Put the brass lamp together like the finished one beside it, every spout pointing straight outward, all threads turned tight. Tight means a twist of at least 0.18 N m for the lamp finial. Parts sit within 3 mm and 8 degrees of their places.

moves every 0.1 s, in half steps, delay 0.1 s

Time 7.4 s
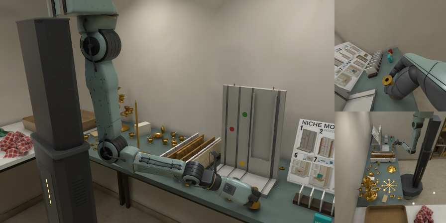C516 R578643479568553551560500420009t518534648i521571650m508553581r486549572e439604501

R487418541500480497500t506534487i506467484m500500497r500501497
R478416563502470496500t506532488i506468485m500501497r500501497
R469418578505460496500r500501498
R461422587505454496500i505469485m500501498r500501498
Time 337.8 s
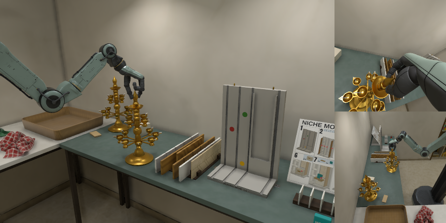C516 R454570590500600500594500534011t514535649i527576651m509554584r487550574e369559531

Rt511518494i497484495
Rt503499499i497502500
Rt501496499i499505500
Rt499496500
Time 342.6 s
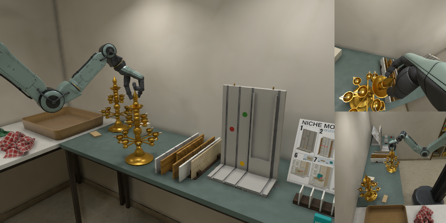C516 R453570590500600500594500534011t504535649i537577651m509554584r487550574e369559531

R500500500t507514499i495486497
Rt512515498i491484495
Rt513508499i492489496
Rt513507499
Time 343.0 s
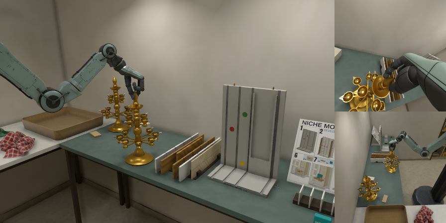C516 R453570590500600500594500534000t504544648i537569650m509554584r487550574e369559531

Rt514508498i493490495
Rt514509497i492489495
Rt515510496i492488494
Rt515512496i492487495
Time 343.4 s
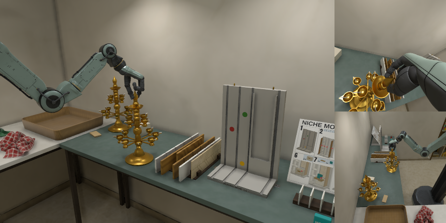C516 R453570590500600500594500534006t509539648i533574651m509554584r487550574e369559531

Rt514514495i493486494
Rt513516495i494485495
hold
Rt504499500i497501500
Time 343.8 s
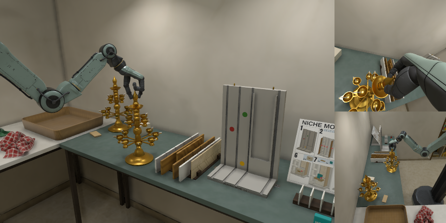C516 R454570590500600500594500534012t519535649i522578651m509554584r487550574e369559531

Rt502496500i498504500
Rt501495500i499504500
Rt496497499i504502499
Rt487501500i511499500
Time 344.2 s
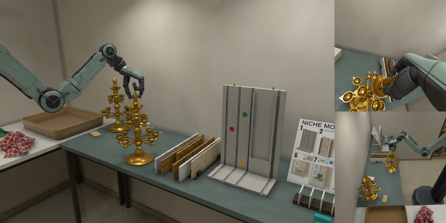C516 R453570590500600500594500534018t521530649i521581650m509554584r487550574e369559531

Rt481507500i517494500
Rt482510500i516491500
Rt492511499i508490499
Rt503513499i498488498
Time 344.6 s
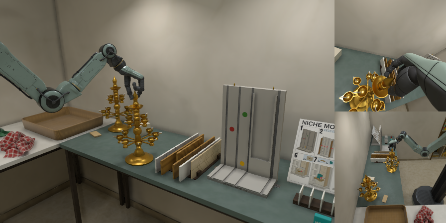C516 R453570590500600500594500534006t500539648i540573650m509554584r487550574e369559531

Rt512515498i492485496
Rt514509500
Rt514508499i493489496
Rt514508499i493489496
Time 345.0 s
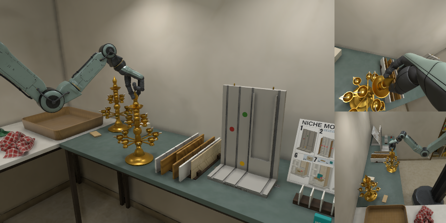C516 R453570590500600500594500534001t505542649i537571650m509554584r487550574e369559531

Rt514509497i492489495
Rt515511497i492488495
Rt515512496i492488495
Rt515514496i493487495
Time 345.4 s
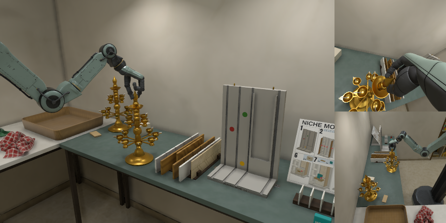C516 R454570590500600500594500534007t510538649i531574651m509554584r487550574e369559531

Rt514515495i494485495
Ri496484495
Rt505499499i495500500
Rt503497499i497503500
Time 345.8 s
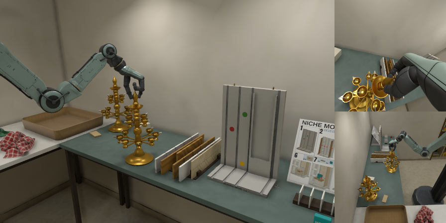C516 R454570589500600500594500534012t520534649i522577651m509554584r487550574e369559531

Rt501496499i498505499
Rt498497499i501503499
Rt491499500i509501500
Rt484504500i516496500
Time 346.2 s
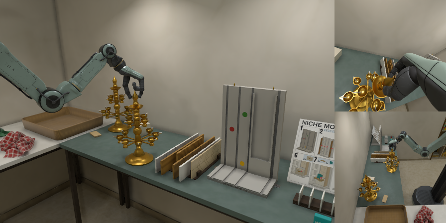C516 R453570590500600500594500534018t520530648i521582650m509554584r487550574e369559531

Rt481509500i517491500
Rt487510500i511490500
Rt499512500i502489499
Rt509514499i494486497
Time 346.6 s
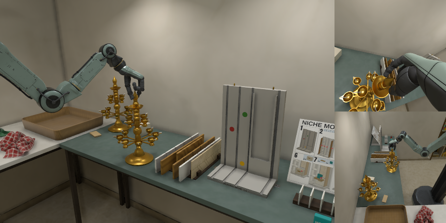C516 R453570590500600500594500534006t500539648i540573651m509554584r487550574e369559531

Rt513515498i491484495
Rt514509499i493489496
Ri493489496
Rt515509498i493489495
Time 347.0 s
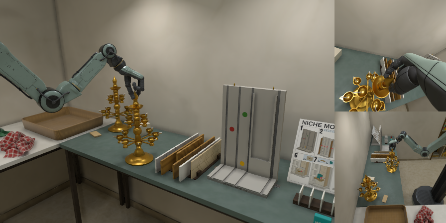C516 R453570590500600500594500534001t504542648i536570651m509554584r487550574e369559531

Rt515510497i492489495
Rt515511496i491488494
Rt515513495i491487494
Rt514515495i493486495
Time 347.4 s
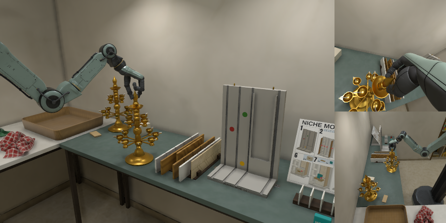C516 R454570590500600500594500534009t511537649i529575651m509554584r487550574e369559531

Rt513516495i496484495
hold
Rt503499500i497501500
Rt501496499i498504500
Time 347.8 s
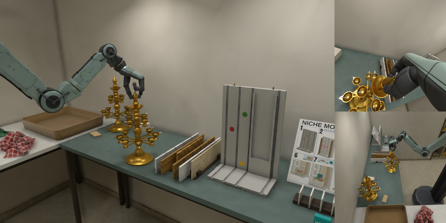C516 R454570589500600500594500534012t521535649i521578651m509554584r487550574e369559531

Rt499495500i499504500
Rt494497500i506502500
Rt486502500i513498500
Rt481508500i517493500
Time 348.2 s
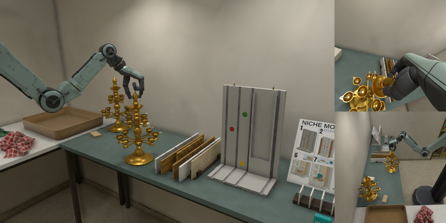C516 R453570590500600500594500534019t518530649i523581651m509554584r487550574e369559531

Rt484510500i515491500
Rt494511500i506490499
Rt506513499i497487497
Rt512516498i491484495
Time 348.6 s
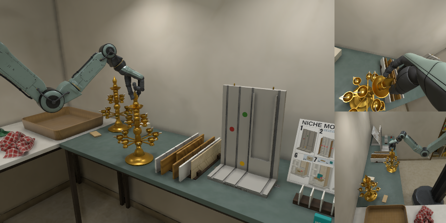C516 R453570590500600500594500534003t501541649i539571650m509554584r487550574e369559531

Rt514509499i492488496
Ri493489496
Rt514508498i493489496
Rt515510497i493489495
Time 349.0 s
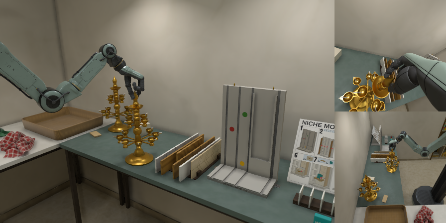C516 R453570590500600500594500534002t505541649i536571651m509554584r487550574e369559531

Rt515511496i492488495
Rt515513496i492488495
Rt514514495i492486495
Rt514516495i494485495
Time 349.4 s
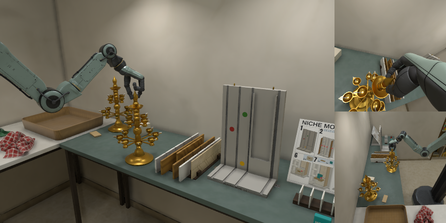C516 R454570590500600500594500534010t512536649i528576651m509554584r487550574e369559531

Ri496484495
Rt505500499i497501499
Rt502497499i498504500
Rt501496499i499505500
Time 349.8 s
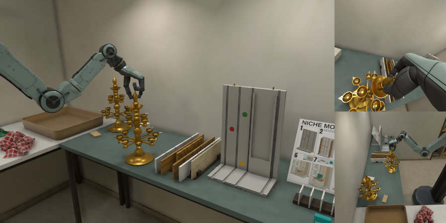C516 R454570589500600500594500534014t521533649i520578651m509554584r487550574e369559531

Rt497497500i503503500
R500500500t489500500i510500500
Rt482505500i516495500
Rt482510500i517491500
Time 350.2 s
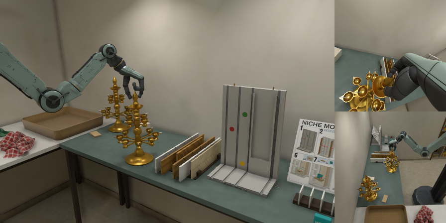C516 R453570590500600500594500534018t514531648i527582651m509554584r487550574e369559531

Rt490510500i510490499
Rt501513499i500488498
Rt511515498i493485496
Rt513515498i492485495
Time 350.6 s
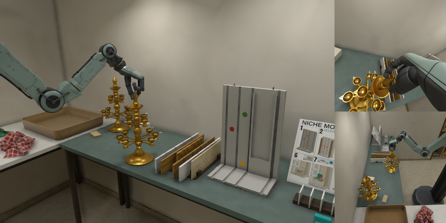C516 R453570590500600500594500534000t502542648i539570650m509554584r487550574e369559531

Rt514508500i493489497
Rt514508499i493489496
Rt515509498i492489495
Rt515510497i492488495
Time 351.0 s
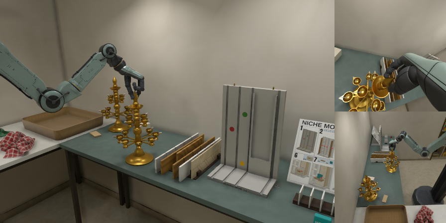C516 R453570590500600500594500534002t506541649i536571651m509554584r487550574e369559531

Rt515511496i491488495
Rt515513495i492487495
Rt514515495i492486495
Rt512516495
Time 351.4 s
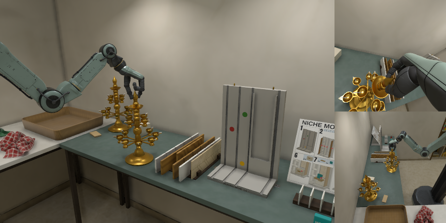C516 R454570590500600500594500534010t515535649i527576651m509554584r487550574e369559531

hold
Rt503498499i498502500
Rt501496499i498505500
Rt499496499i500505499
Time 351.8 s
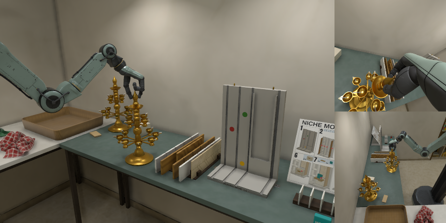C516 R454570589500600500594500534014t521533649i521578651m509554584r487550574e369559531

Rt492498500i507502500
R500500500t484503500i514497500
Rt481508500i518492500
Rt486510500i513490500
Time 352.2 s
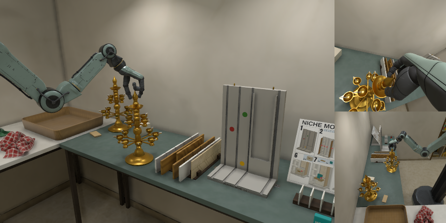C516 R453570590500600500594500534016t510532648i531580651m509554584r487550574e369559531

Rt497511500i504489499
Rt507514499i495486497
Rt513515498i491484495
Rt514509499i493489496
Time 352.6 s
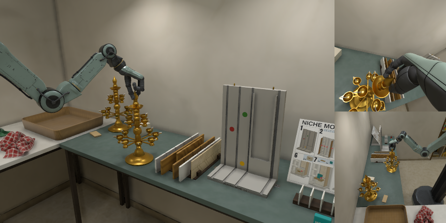C516 R453570590500600500594500534000t503543648i538569650m509554584r487550574e369559531

Ri493489496
Rt514509499i492489496
Rt515510497i492489495
Rt515511496i491488494
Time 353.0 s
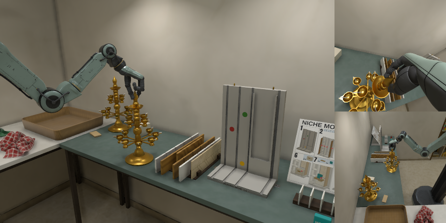C516 R453570590500600500594500534004t506540649i534572651m509554584r487550574e369559531

Rt516513495i492487494
Rt515514495i493486495
Rt513516495i495484495
Rt510517494i497484495
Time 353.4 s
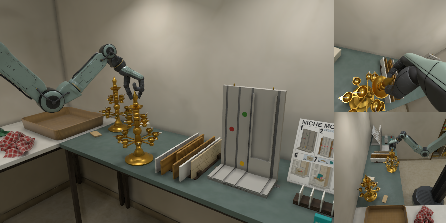C516 R454570589500600500594500534011t517535649i525577651m509554584r487550574e369559531

Rt503499500i497501500
Rt501496500i498504500
Rt500496500i499505500
Rt495497500i504503500
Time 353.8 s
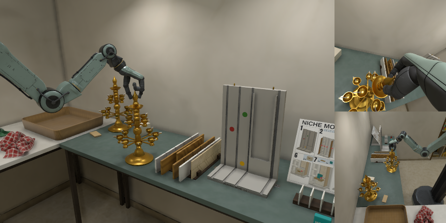C516 R453570590500600500594500534016t521532649i520580651m509554584r487550574e369559531

Rt488501500i512499500
Rt482506500i518494500
Rt483510499i516491499
Rt492511499i508490499
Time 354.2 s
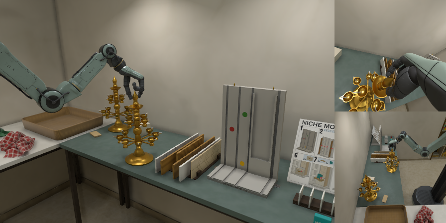C516 R453570590500600500594500534014t507533649i535579651m509554584r487550574e369559531

Rt503513499i498487498
Rt511515499i492484497
Rt514509500i492488497
Ri493489496
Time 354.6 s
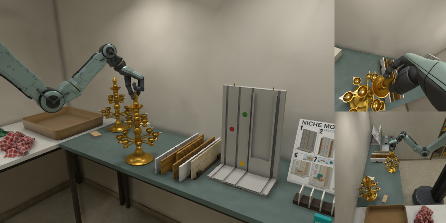C516 R453570590500600500594500534000t503543648i538569651m509554584r487550574e369559531

Rt514509498i493489495
Rt514510498i492489495
Rt515511496i492488494
Rt515512496i491488495
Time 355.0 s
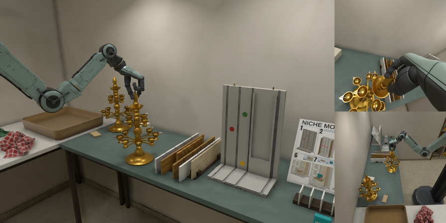C516 R453570590500600500594500534005t507539649i533573651m509554584r487550574e369559531

Rt515513495i492486494
Rt515515495i493485495
Rt513517495i496484495
Rt506500500i496501500
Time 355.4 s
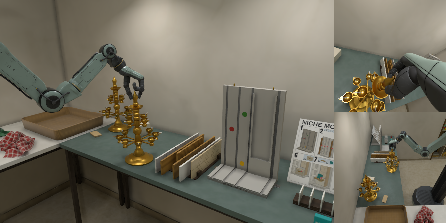C516 R454570590500600500594500534012t516535649i523577651m509554584r487550574e369559531

Rt504498500i498503500
Rt503495500i499505500
Rt500496499i502503499
Rt491499499i509500499
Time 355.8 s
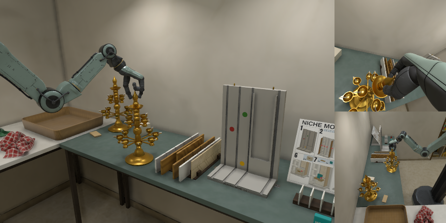C516 R453570590500600500594500534018t521530649i520582651m509554584r487550574e369559531

Rt483504500i515496500
Rt481509500i517492500
Rt487510500i511491500
Rt499512500i502489499
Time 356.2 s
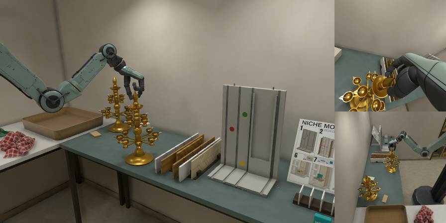C516 R453570590500600500594500534011t503535649i537577650m509554584r487550574e369559531

Rt509515499i494485497
Rt513515498i491484496
Rt514509499i493488496
Ri493489496
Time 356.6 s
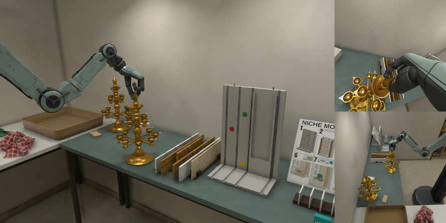C516 R453570590500600500594500534000t503543648i537570651m509554584r487550574e369559531

Rt515509498i493489495
Rt516509497i492489495
Rt517510496i492488494
Rt517512496i492488495
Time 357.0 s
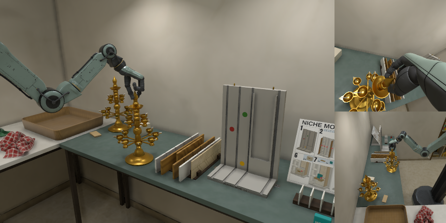C516 R453570590500600500594500534005t506539648i532573651m509554584r487550574e369559531

Rt517514496i493487495
Rt516516495i494486495
Rt515516495
Rt509513496i498487496
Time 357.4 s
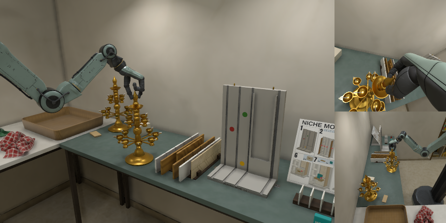C516 R454570590500600500594500534011t513535648i523577650m509554584r487550574e369559531

Rt508504499i499496499
Rt507496500i498505500
Rt507495500i499506500
Ri499504500
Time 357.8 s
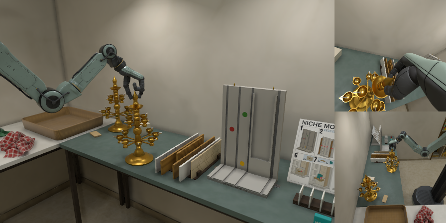C516 R454570590500600500594500534015t519532648i520580650m509554584r487550574e369559531

Rt500498500i501502500
Rt498499500
Rt501500500i499500500
Rt500500501i499500500m500499502r500500501
Rt499500501m499500503r500499505
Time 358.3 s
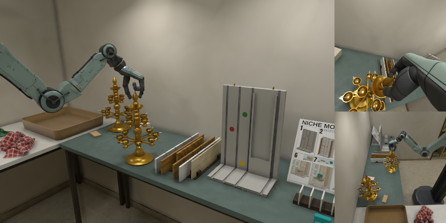C516 R453570590500600500594500534020t521529648i520583650m509554585r487550574e369559531

hold
Ri500501500m499499504r500499504
Rt499494501i501508501m500499507
Rt500481502i503520502m499505530
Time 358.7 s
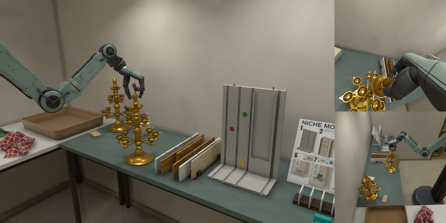C516 R453570590500600500594500534020t519529649i520583650m508553589r487549579e369559531

Rt500466500i507529501m498535553
Rt501465498i509533498m499559552
Ri507523497m501567531
Rt500488497i504512497m503538509
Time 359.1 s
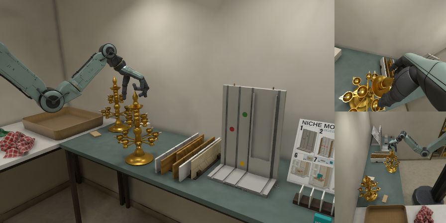C516 R453570589500600500594500534092t520494649i528618651m506593646r487549580e369559531

Ri502504499m502519500
Rm501507500
Rt500499500
hold
